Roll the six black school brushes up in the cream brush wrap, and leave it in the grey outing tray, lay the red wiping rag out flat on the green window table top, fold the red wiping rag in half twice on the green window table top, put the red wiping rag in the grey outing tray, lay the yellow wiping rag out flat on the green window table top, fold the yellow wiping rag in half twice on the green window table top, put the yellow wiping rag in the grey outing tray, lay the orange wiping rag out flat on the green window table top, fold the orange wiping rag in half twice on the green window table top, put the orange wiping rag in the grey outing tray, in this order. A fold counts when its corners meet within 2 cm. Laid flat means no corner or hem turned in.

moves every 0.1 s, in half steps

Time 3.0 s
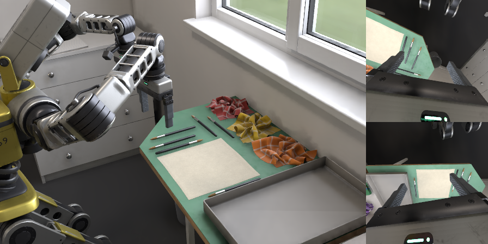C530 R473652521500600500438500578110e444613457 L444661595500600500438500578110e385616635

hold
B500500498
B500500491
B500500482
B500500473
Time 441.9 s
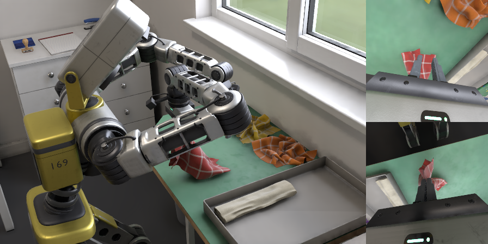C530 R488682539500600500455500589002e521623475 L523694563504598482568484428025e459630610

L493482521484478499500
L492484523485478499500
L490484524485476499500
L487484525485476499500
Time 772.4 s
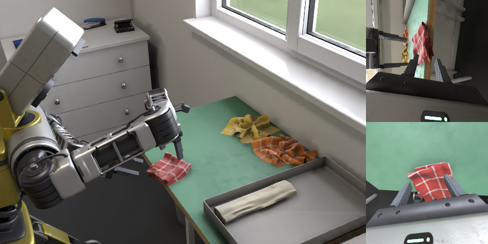C530 R478706556512599506568496427082e478635483 L452714547592538506462593498042e359702602

R475504485492502506500 L497508501500500494500e479510488
R477502488492504506504 L497506501500500494500e480510489
R479502488492504506500 Le489504494
R480502489492502506500
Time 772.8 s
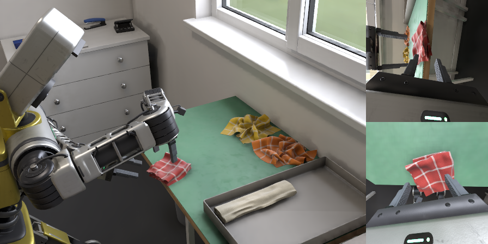C530 R472707553508600500567495426086e477635484 L451716548594535506465594498042e355704600

R484504490494502506500
R487504494494502506500
R492502497494502504500
hold
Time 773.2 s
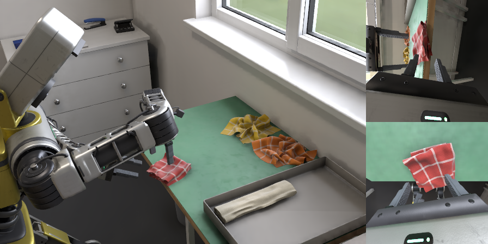C530 R470707552504600495566494425086e477636485 L451716548594535506466594498042e355704600

hold
hold
L503498499500500500495
L505496498500500500489e499508491
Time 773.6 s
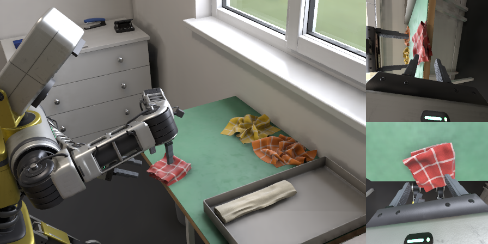C530 R470707552504600495566494425086e477636485 L451715547594534506466594498031e355704600

L506492496e499508489
L506492496500502500495e504506495
L506490496e509502499
L506490496500502500494
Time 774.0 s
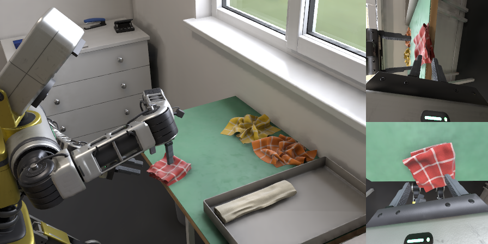C530 R470707552504600495566494425086e477636485 L453713547594534506466594498020e356705599

L506492496
L506494496
L507498498
L508500501
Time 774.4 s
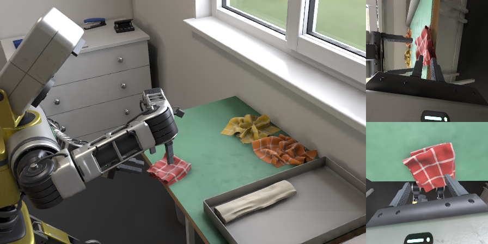C530 R470707552504600495566494425086e477636485 L454713546594535505466594498020e357705598

R498500499 L510504501
L513504500
L513506500
L515506501
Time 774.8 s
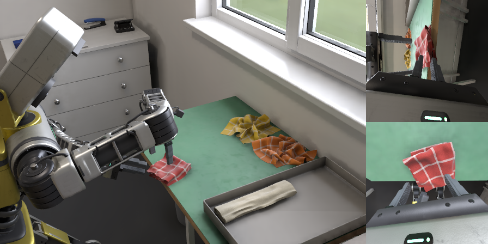C530 R470707552504600495566494425086e477636485 L457714546594535505465594498020e359706598

L516506501
L516506501
L515504501
L513504500
